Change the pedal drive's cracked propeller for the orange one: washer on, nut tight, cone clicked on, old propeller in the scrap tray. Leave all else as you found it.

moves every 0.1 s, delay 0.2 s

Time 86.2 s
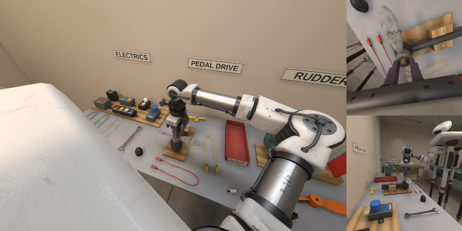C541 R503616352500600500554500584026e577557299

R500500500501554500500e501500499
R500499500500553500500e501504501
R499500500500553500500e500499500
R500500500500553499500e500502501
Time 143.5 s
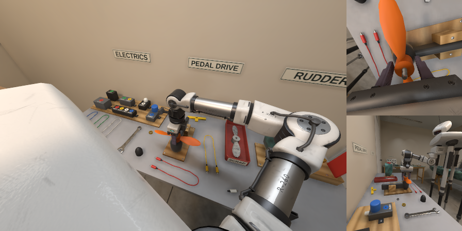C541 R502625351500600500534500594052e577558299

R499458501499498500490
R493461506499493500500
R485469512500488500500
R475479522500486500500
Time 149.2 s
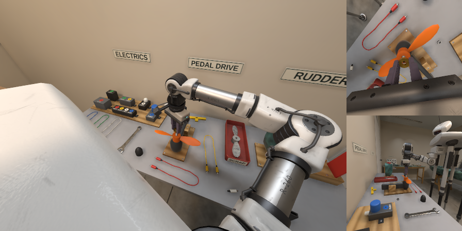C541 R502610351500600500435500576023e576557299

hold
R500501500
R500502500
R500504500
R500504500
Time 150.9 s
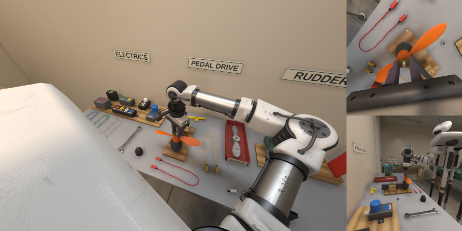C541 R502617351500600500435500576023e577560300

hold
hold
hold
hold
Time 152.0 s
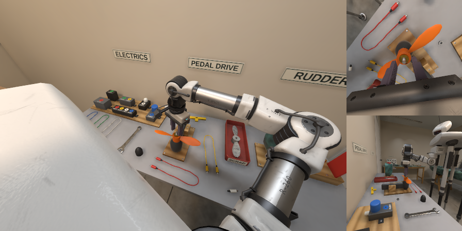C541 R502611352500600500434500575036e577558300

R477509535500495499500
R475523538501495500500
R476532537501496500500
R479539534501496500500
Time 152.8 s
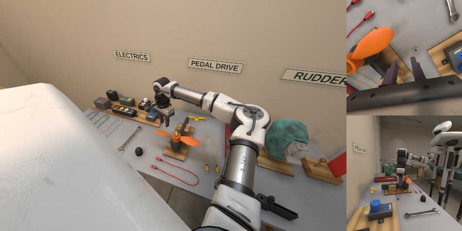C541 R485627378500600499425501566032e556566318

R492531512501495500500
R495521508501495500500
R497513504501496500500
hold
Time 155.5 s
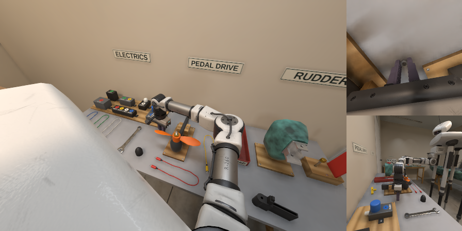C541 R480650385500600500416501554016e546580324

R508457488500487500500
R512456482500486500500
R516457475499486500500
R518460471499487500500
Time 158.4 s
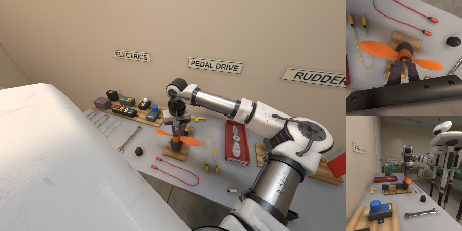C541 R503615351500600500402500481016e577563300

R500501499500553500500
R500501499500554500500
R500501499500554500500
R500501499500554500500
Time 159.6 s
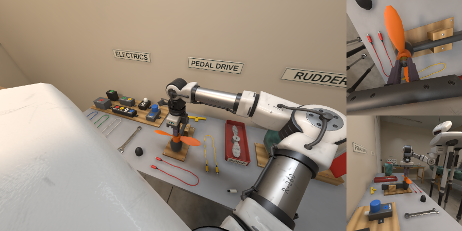C541 R502615351500600500548500588016e575552298

R500501498500554499500e501498499
R500501498500554499500e501503501
R500501498500554499500
R500501498500554499500e501502500
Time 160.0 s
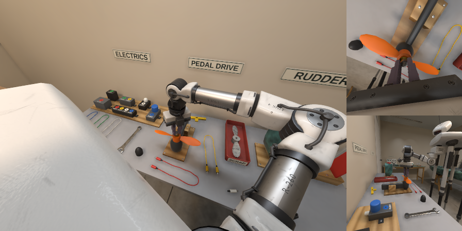C541 R502615351500600500597500526016e576552298

R500501498500555499500e502503500
R500501498500554500500e500498499
R500501498500554500500e501502500
R500501498500554500500
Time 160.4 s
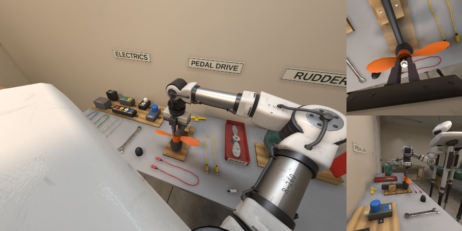C541 R502615351500600500585500447016e576552298

R499501498500554500500e500502501
R499501498500551499510e501506502
R499501498500532500500
hold
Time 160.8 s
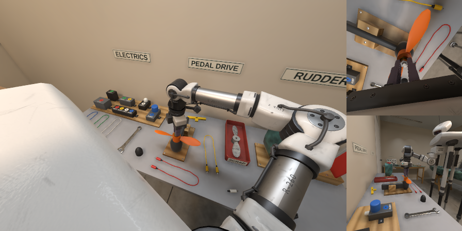C541 R503615351500600500521500402016e576552298

hold
R500500500499496500500
R500500501499478500500
R500500500500458500500
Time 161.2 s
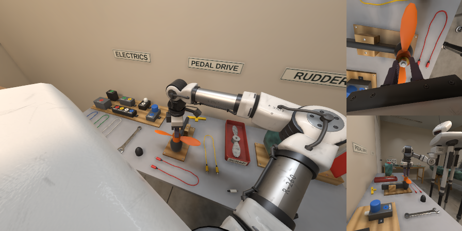C541 R502615351500600500503500400026e576553298

R500500500500448500500
R500499500500447500500
R500500500500447500500e502516504
R500500500499447500500
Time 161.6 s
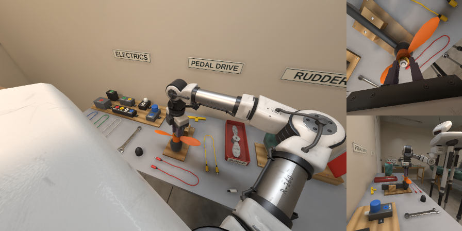C541 R502615351500600500561500421026e577556299

R500500500499446500500
R500500501500446501500
R500500500500447501500
R500500500499447500500
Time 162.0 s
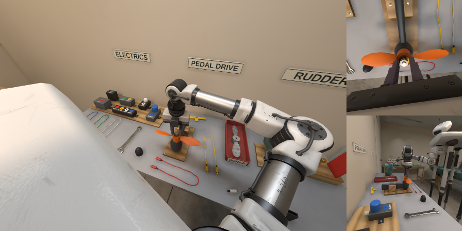C541 R502615351500600500600500499026e577564300

R500500500500447500500e499514504
R500500500500447500500
R500500500500446500500
R500500500499446500500
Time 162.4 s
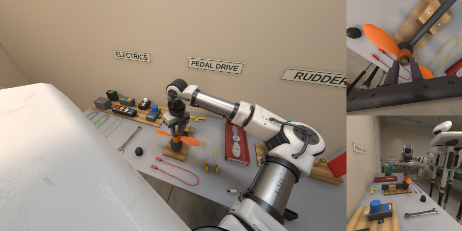C541 R503615351500600500577500564026e578568301

R500500500499447500500e500494499
R500500500499447500500
R500499500500447500500
R499500500500446501500
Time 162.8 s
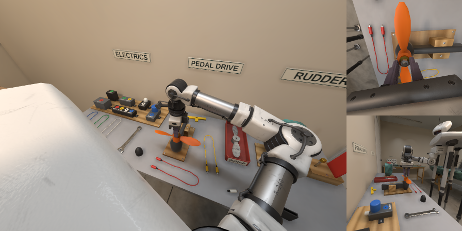C541 R503615351500600500507500600026e577570302

R500500500499446501500e500496499
R500500500499447500500e500490498
R500499500500447500500
R500500500499447500500
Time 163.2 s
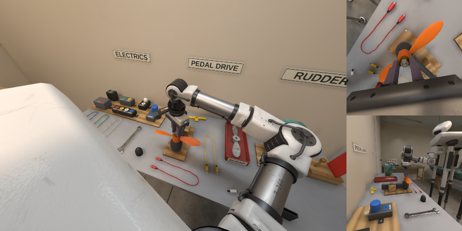C541 R502615351500600500433500574026e577570302

R500501500499447500500e500504501
R500500500500447500500e500491498
R500499500500447500500
R500500500499451500486
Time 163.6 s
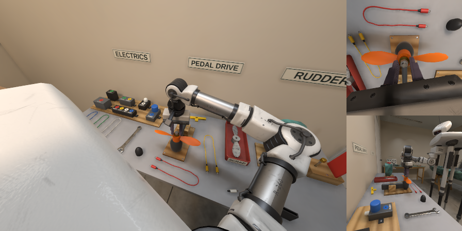C541 R502615351500600500400500503026e577570302

R500501500499469500500
R500500500500488500500
hold
hold
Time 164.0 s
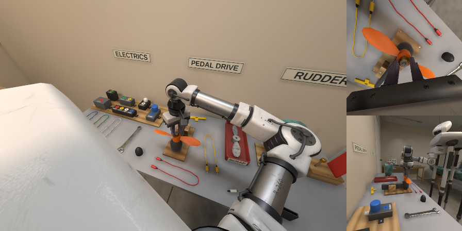C541 R502615351500600500414500448025e577570302

hold
hold
R499500500500522500495
R499500500500545500500
R499500500501553500500
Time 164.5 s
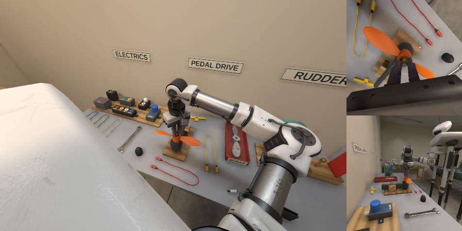C541 R503615351501600500413500451016e577570302

R500500500501553500500
R500500500501553500500
R500500500501553500500
R500500500501553500500
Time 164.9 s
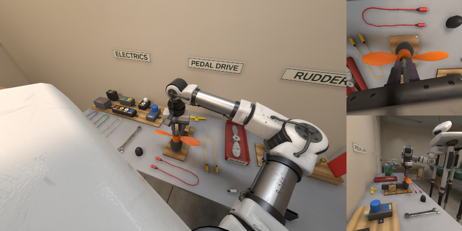C541 R502615351500600500407500537016e577564301

R500500499500554500500
R500500499500554500500
R500500499500553499500
R501500499500553499500
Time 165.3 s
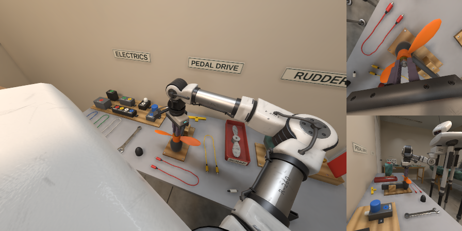C541 R502615351500600500453500588016e577560300

R501500499501553500500
R501500499501553499500
R501500498500553499500e499494499
R501500498500554499500e501501500
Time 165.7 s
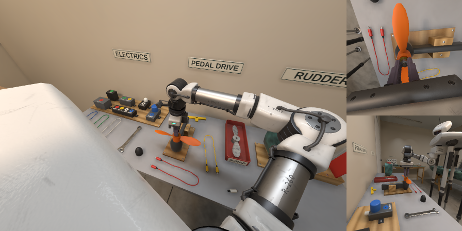C541 R502615351499600500531500595016e576554298

R501500498500553499500
R500500498500553500500e499498500
R500500498500553499500e501503501
R500500498500553499500
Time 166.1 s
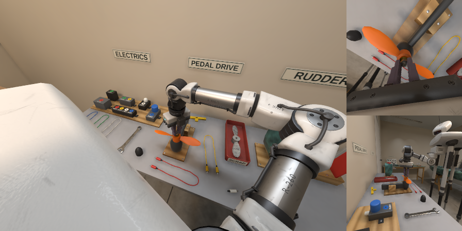C541 R502615351500600500590500544016e576552298

R500500498500553500500e501503500
R500500498500553500500e501503500
R500500498500553500500e499498500
R500500498500553500500e500503501
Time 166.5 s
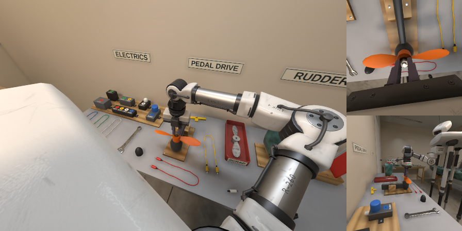C541 R503615351500600501594500466016e576552298

R499500498500553500500
R499500498500553500500e497491498
R499500498500550500510e500502501
R499500498500531500500e502510503
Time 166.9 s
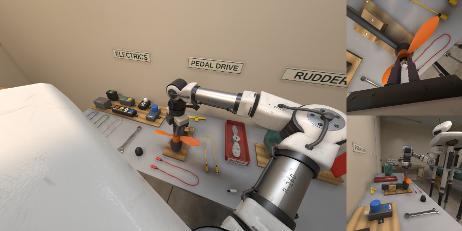C541 R503615351500600500541500409016e576552297

R499500498500511500500
hold
R500500500499496500500
R500500501499477500500
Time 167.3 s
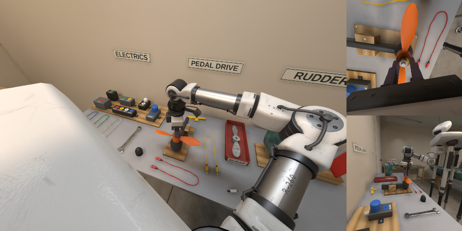C541 R502615351500600500504500400026e576553298

R500500500500457500500
R500500500500448500500
R500500500500447500500
R500500500499447500500e502516504
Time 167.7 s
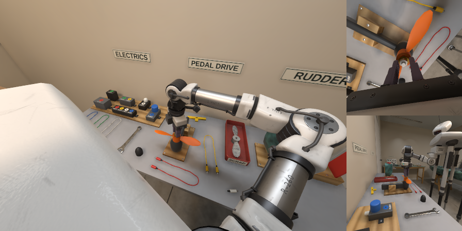C541 R502615351500600500545500411026e576555299

R500500500499447500500
R500500501499447501500
R500500500500446501500
R500500500500446500500
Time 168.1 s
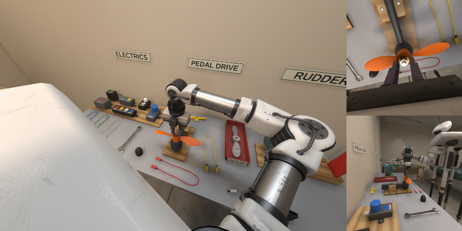C541 R502615351500600500596500471026e577562300

R500500500500447500500
R500500500500447500500e500513503
R500500500499447500500
R500500500499447500500
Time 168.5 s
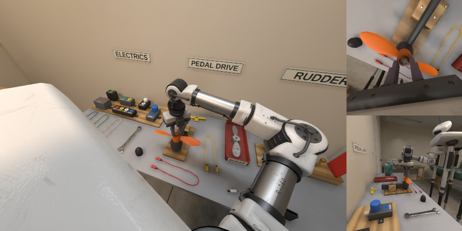C541 R503615351500600500587500549026e577566301

R500500500500446500500
R500500500500446501500e501495498
R500500500499447500500
R500500500499447500500
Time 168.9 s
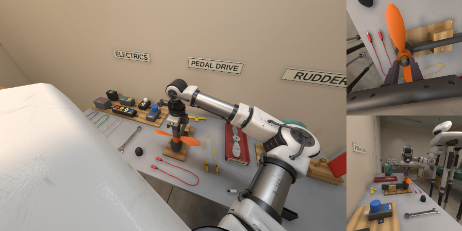C541 R502615351500600500525500597026e577571302

R499500500499446501500
R500500500500447501500e500493498
R500500500500447500500
R500500500500447500500
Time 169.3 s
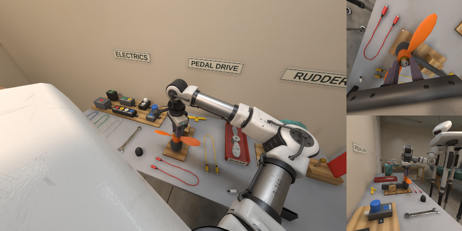C541 R502615351500600500448500585026e577571302

R500500500499446500500
R500500500499446500500e501502500
R500500500500447500500e500490498
R500500500500448500500
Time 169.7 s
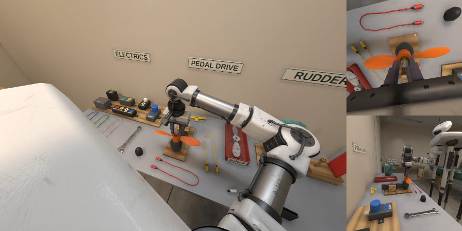C541 R502615351500600500402500521026e577571302

R500500500499452500486
R500500500499469500500
R500500500500488500500
hold
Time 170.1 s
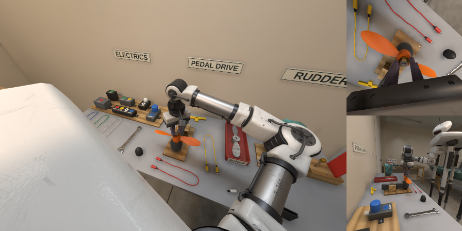C541 R502615351500600500413500451026e577570302

hold
hold
hold
R499500500500500500495
hold
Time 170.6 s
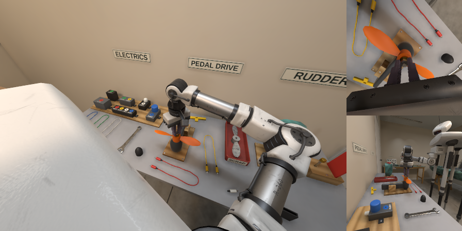C541 R503615351500600500415500447016e577570302

hold
R499500500500522500500
R499500500500545500500
R499500500501553500500
R499500500501553500500
R500500500501553500500
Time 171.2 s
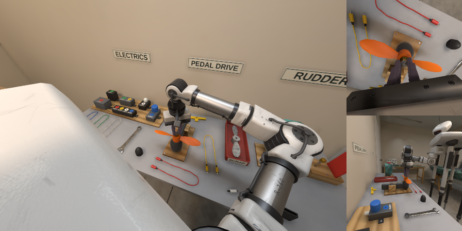C541 R503615351500600500401500487016e577569302

R500500500501553500500
R500500500501554500500
R500500500500554499500
R500500500500553499500
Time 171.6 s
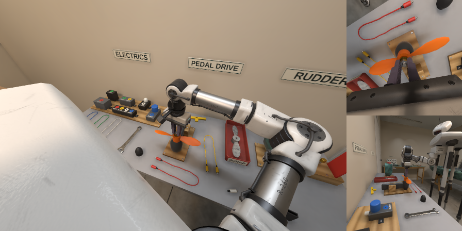C541 R502615351500600500428500570016e577562300

R501500499501553500500
R501500499501553500500
R501500499500554499500
R501500499500554499500
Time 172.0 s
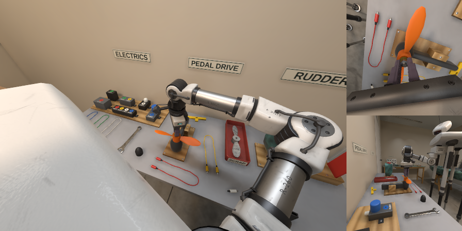C541 R502615351499600500490499599016e577558299

R501500498500553499500
R501500498500553499500e500500500
R501500498500553499500
R501500498500553499500e500502501
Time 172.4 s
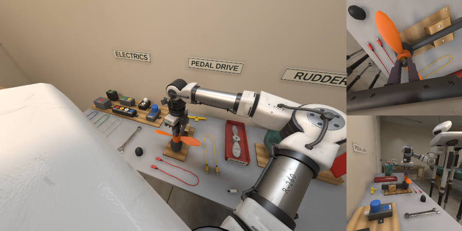C541 R502615351500600500565500576016e576551297

R500500498500554499500e501503501
R500500498500554500500
R500500497500553500500e500498499
R500500497500553500500e501503500
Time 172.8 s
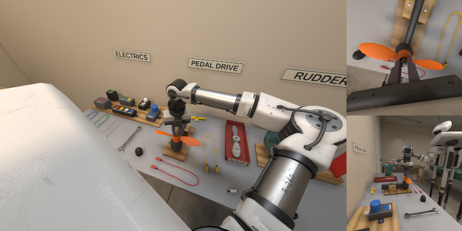C541 R502615351500600501600500505016e576553298

R500500497499553500500
R499500498499553500500e500502501
R499500498500553500500e500504502
R499500498500553500500
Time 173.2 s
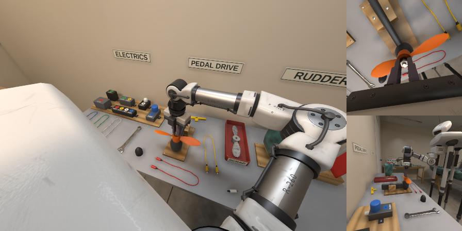C541 R503615351500600501573501432016e576551297

R499500498500550500510
R499500498500531500500
R499500498499511500500
hold
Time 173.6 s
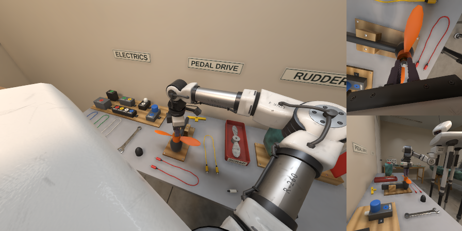C541 R503616351500600501508501400016e575549297

R499500500500499500500
hold
R500500500500496500500
R500500500500478500500
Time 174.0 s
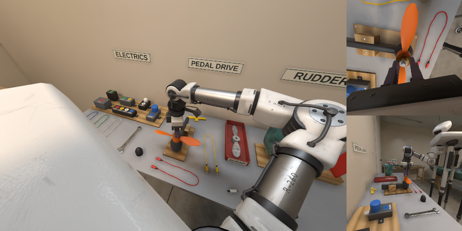C541 R502616351500600500504500400026e575548297

R500500500500458500500
R500500500499448500500e505519504
R500500500499446500500
R500500500499447500500
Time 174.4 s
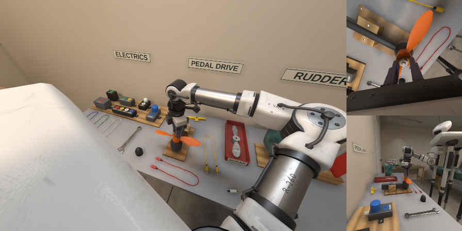C541 R502616351500600500545500411026e575551297

R500500500500447500500
R500500500500446501500
R501500500500446501500
R500500500500447500500
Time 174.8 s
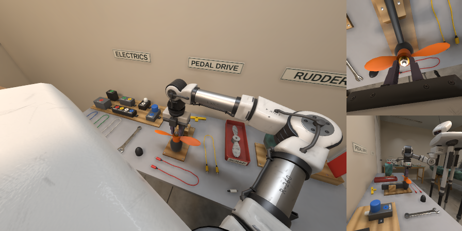C541 R502615351500600500596500471026e577558299

R500500500499447500500
R500500500499447500500
R500500500500447500500e501514503
R500500500500446500500
